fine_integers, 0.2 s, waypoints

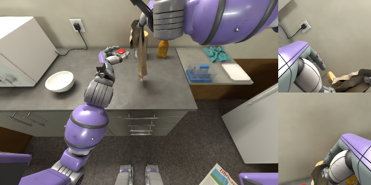R 548 2 1239, 54 53 -65, 83 -44 34, 0, tips 10 43 122, 17 52 124, 6 45 63, -10 43 56. L 484 72 1165, 76 -65 -3, -65 -76 0, 28, tips 15 -17 125, 15 -77 125, 6 -44 74, -10 -40 66. Base. Head 0 54. Camera 93 0 1412, 58 0 -81, 0 -100 0
54804,246,123949,-22396,-15923,-12423,0,1042,4339,12169,1712,5219,12403,648,4511,6260,-984,4266,5597,48397,7249,116484,18360,-6811,17851,2819,1516,-1699,12475,1528,-7674,12535,631,-4362,7406,-997,-4028,6596,0,0,0,-6,9503

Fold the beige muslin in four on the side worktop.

54820,231,123945,-22400,-15914,-12421,0,1864,7066,10753,2273,2405,10714,646,4443,6331,-980,4193,5647,49259,6145,116431,18359,-6816,17851,2115,1514,-2023,12424,1528,-7274,12485,632,-4364,7418,-996,-4028,6607,-9,8,0,-11,9493
